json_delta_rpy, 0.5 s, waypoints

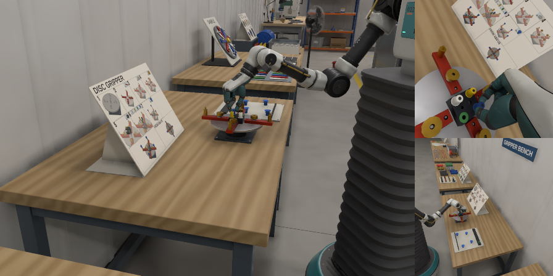R 560 -285 922, 1 0 -100, 100 4 1, 1, tips 15 35 123, 16 57 125, 7 45 63, -10 43 56, -22 42 51. Base. Camera 1010 991 1327, -25 -90 -36, -97 26 1

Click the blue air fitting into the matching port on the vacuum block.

{"arm": {"position": {"x": -2.3, "y": 0.1, "z": -18.1}, "rotation": {"roll": 0.1, "pitch": 0.3, "yaw": 0.0}, "grip": 0.00, "thumb": {"thumb_x": 3.8, "thumb_y": 27.3, "thumb_z": -12.0}, "index": {"index_x": 6.0, "index_y": -28.3, "index_z": -14.4}, "middle": {"middle_x": 0.0, "middle_y": 0.0, "middle_z": -0.3}, "ring": {"ring_x": -0.1, "ring_y": 0.1, "ring_z": 0.2}, "little": {"little_x": 0.2, "little_y": 0.0, "little_z": -0.5}}}
